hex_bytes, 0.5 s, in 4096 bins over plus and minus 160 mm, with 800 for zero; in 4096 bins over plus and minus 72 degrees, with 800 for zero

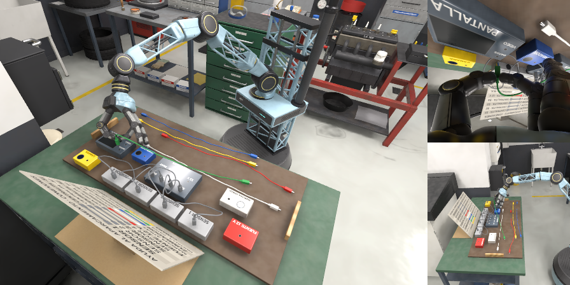R -335 612 653, 0 72 -69, 100 -2 -3, 4, tips 0 -17 158, 30 98 176, 0 10 161, -30 95 176. Base. Camera 704, 3 68 73, 100 -5 0

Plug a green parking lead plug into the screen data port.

7FD7F081D7FC7F8801FFF8007A98418007F180880088E8818007EC80C800800800
